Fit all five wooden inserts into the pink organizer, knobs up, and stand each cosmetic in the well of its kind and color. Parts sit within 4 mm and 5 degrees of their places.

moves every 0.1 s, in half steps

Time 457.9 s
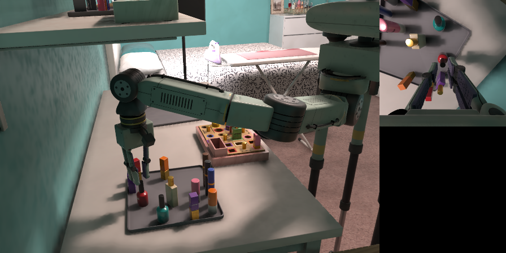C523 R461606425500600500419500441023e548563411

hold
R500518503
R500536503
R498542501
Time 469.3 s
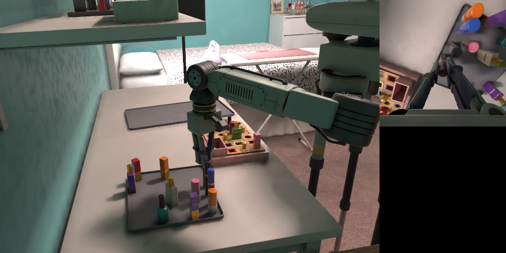C523 R506607444500600500419500441016e579558392

R502474503
R503448510
R509440534
R516448563e482462522
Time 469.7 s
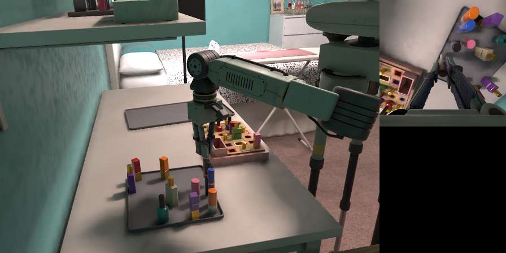C523 R507599447500600500419500441016e577555394

R524456593e471456530
R530460616e459456539
R534466628e450458546
R535474630e442466553
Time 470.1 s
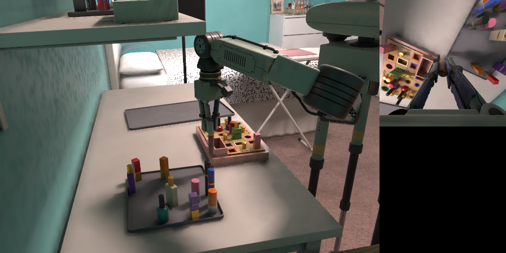C523 R512590470500600499419499441016e569545402

R534482628e429492552
R533488631e423494564
R533494631e418504574
R533496624e423504577
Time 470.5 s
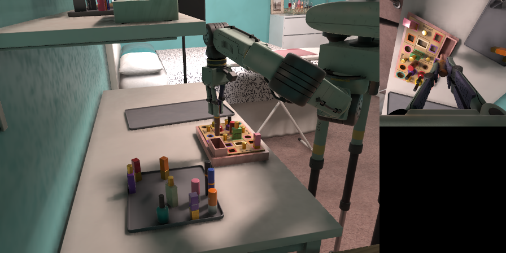C523 R519587497500600499419499441016e554543415

R528516605e440502569
R521536580e458504553
R515548559e460526536
R511546540503500500500e463544524
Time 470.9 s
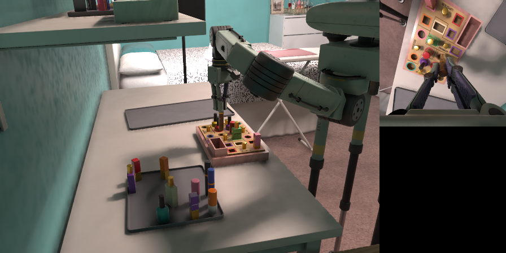C523 R524593515500600499419500441016e542545428

R505530519e476536511
R502512506
hold
hold
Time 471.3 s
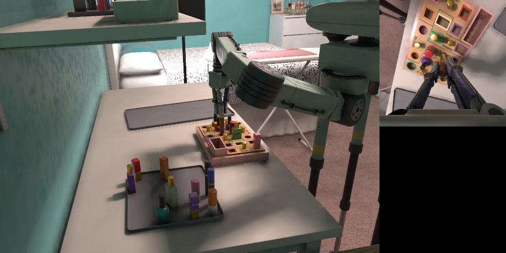C523 R525597518500600500419500441016e539549429

hold
hold
R499498498
hold
R499500498
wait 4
R500502500
R498506501
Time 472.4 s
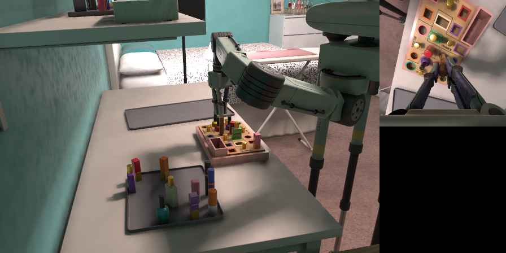C523 R524597517500600500419500441016e539549429

R498510501
R501512502
R503512500
R500512500
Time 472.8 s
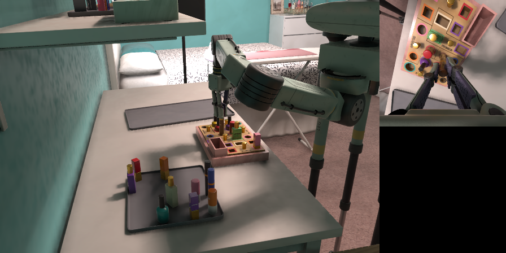C523 R524600518500600500419500441016e539550429

R500512500
R500512500
R500512500
R500512500
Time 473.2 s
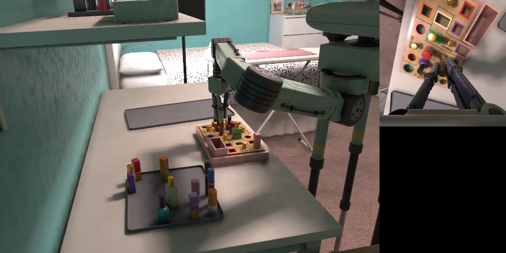C523 R524602518500600500419500441016e538552429

R500512500
R500510500
hold
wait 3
R500500500500500500511
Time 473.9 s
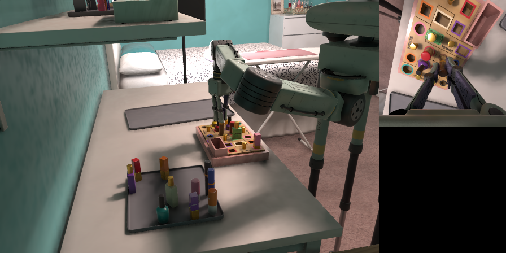C523 R524604518500600500419500441016e538553429

hold
hold
hold
hold
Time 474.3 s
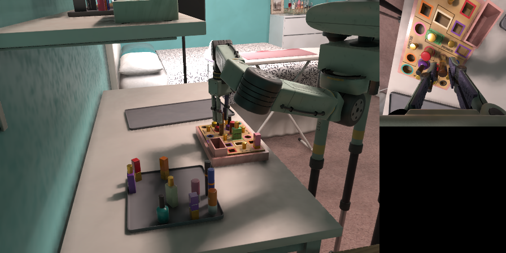C523 R524604518500600500419500441027e538553429

hold
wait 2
R500470500
R499438498e511468504
R499418496e515460503
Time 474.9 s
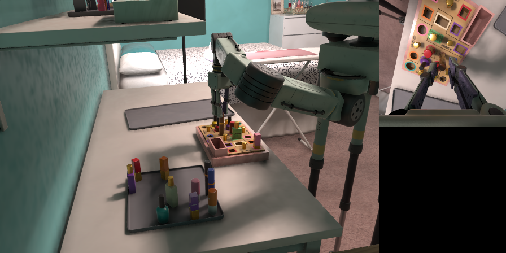C523 R524595518500600500419500441027e539550429

R497420487e517466499
R493448462
R486478433
R478504400
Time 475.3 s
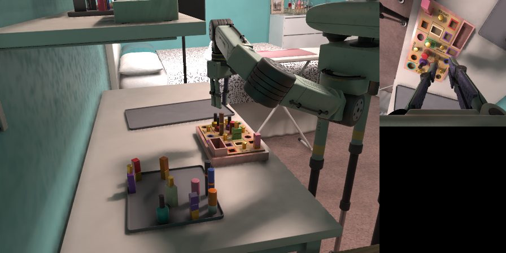C523 R522586507500600501419500441027e544547424

R474514381e552538414
R472518370e570526410
R470518366e585508417
R470518364e590500427
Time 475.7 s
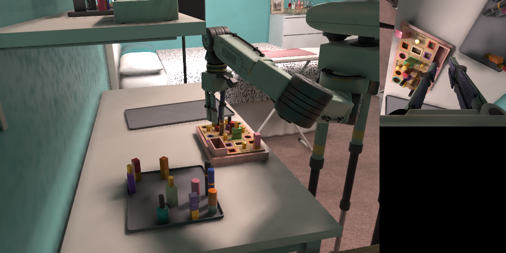C523 R517590480500600501419500441027e558552406

R470518366e589500439
R471518365e579510449
R471518365e575502460
R472518372e567498468
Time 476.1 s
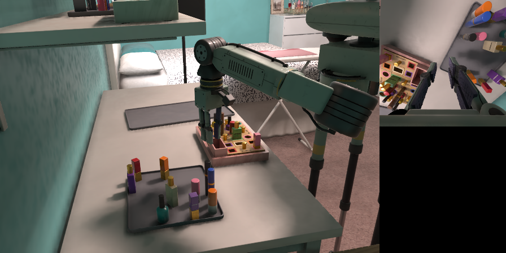C523 R511594452500600501419501441027e576554395

R472516380e553502477
R477516402
R484514431
R492508463
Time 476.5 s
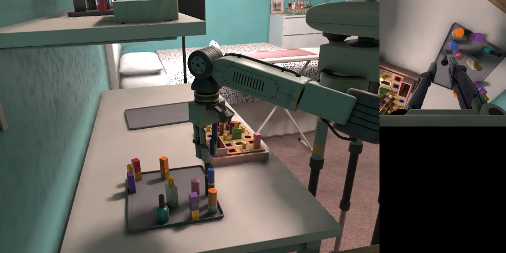C523 R507597434500600501419501441027e584556391

hold
hold
hold
hold
hold
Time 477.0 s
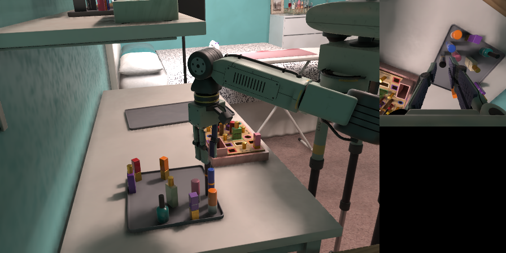C523 R507597433500600500419500441027e584556391

R500502503
hold
hold
hold
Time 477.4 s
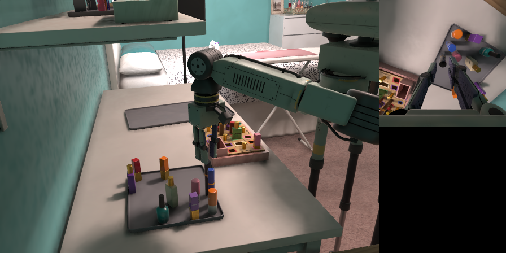C523 R507597433500600500419500441027e584556391

R500522500
R500544500
R500550500
R500540500e504514495
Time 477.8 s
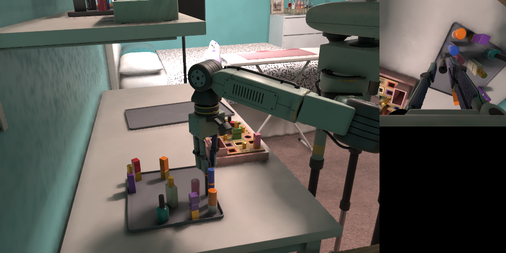C523 R507605434500600500419500441027e584560390

R500522500
R500508500
hold
hold
R501500502500500500482
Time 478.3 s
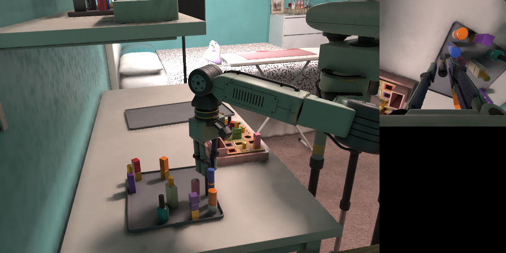C523 R507607433500600500419500441027e585561389

hold
R500500500
hold
hold
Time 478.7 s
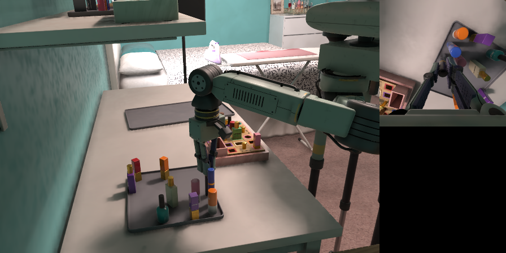C523 R507607434500600500419500441016e585561389

hold
hold
hold
hold
hold
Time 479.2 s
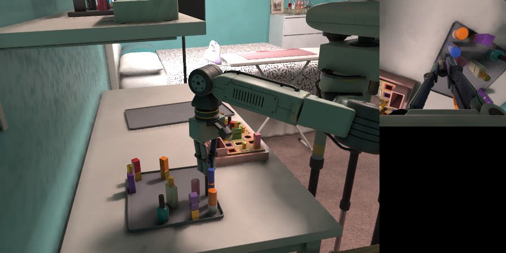C523 R507607434500600500419500441016e585561389

R500474503
R501452507
R501448527
R501460550e476468518
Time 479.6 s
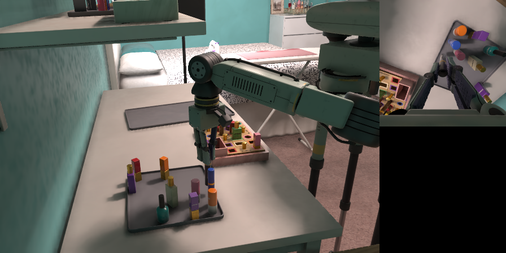C523 R507599437500600500419500441016e583558390

R503470582e462466527
R504478606e450466534
R503482622500500500500
R504482623
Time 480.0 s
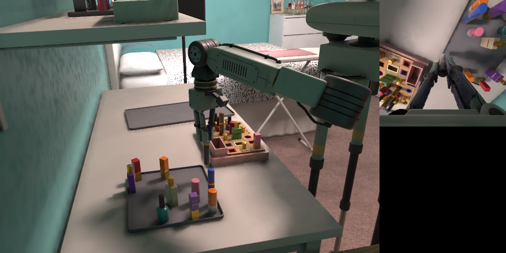C523 R507594459500600499419500441016e573551397

R504482623e435470553
R504480626e434466562
R504482626e436466567
R504484623e427490569
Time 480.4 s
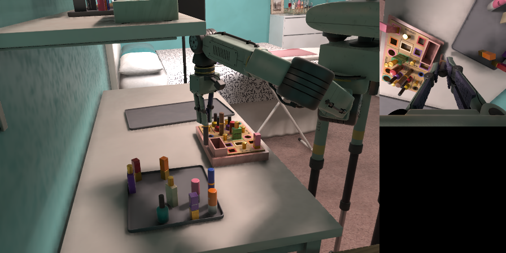C523 R508590486500600499419500441016e559544410

R504486626e419504578
R503490624
R504492626
R504492626e439498598
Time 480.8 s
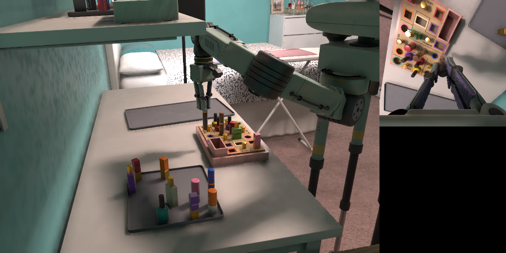C523 R509588512500600499419500441016e544543427

R504492619e442512595
R503500609
R505518588
R503538566
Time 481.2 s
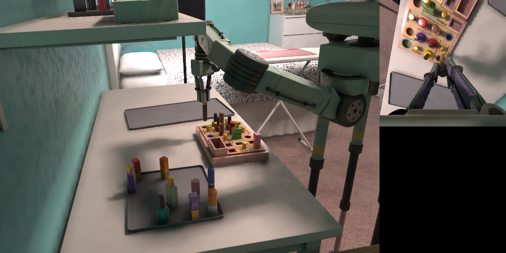C523 R509590533500600499419500441016e533544446

R500548543
R499544528
R501528514
hold
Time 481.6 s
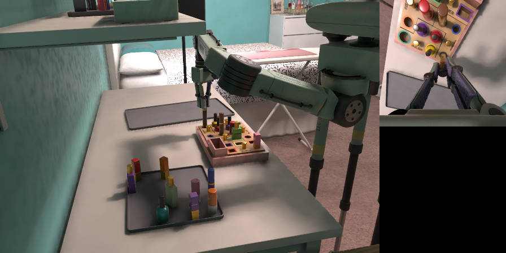C523 R510597538500600500419500441016e530548451

R499500498
hold
hold
R500502500
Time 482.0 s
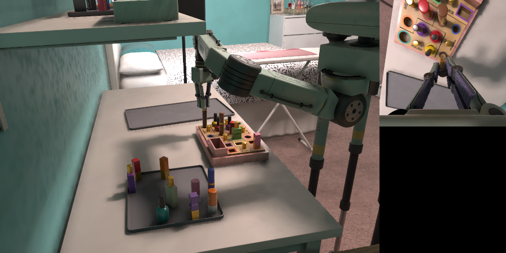C523 R509597538500600500419500441016e530548451

R500504500
R500508500e502498499
R500510500e502498496
R500512500
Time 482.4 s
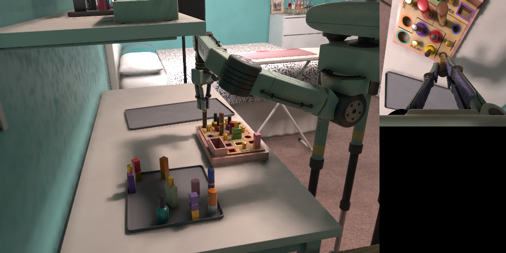C523 R509599538500600500419500441016e530548451

R500512500
R500512500
R500512500
R500512500
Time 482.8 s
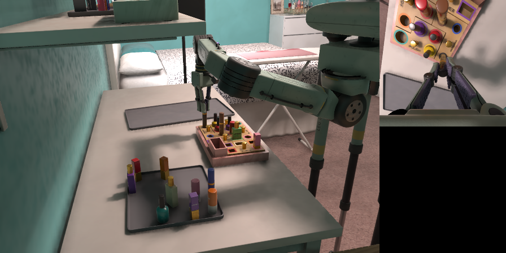C523 R509601538500600500419500441016e530550451

R500512500
R500512500
R500510500
R500506500
